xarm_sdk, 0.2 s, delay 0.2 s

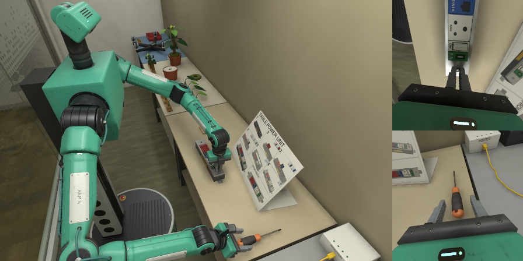R 579 -516 58, 82 13 -56, 17 -99 1, 60. L 564 -147 64, -2 0 -100, 100 6 -2, 8. Base. Camera 362 -911 942, 10 78 -62, 99 -16 -4
right.set_servo_cartesian([579.4, -516.2, 58.5, 179.3, -56.1, 10.1])
right.set_gripper_position(463)
left.set_servo_cartesian([564.4, -147.3, 63.5, -178.8, 0.2, 93.2])
left.set_gripper_position(60)
base.move(0.0, 0.0, 0.0)

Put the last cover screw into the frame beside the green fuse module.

right.set_servo_cartesian([579.6, -516.0, 58.5, 179.3, -56.1, 10.1])
left.set_servo_cartesian([564.9, -147.4, 64.1, -179.5, 0.9, 39.8])
left.set_gripper_position(2)
